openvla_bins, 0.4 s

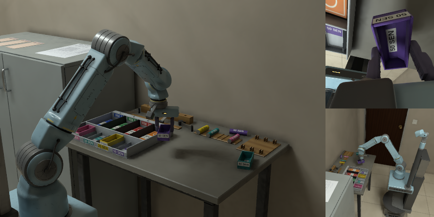R -15 76 1689, 1 95 32, 99 2 -12, 45. Base. Camera 724, -1 -95 -32

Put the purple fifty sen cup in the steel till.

71 125 141 130 180 147 143 128 128 128
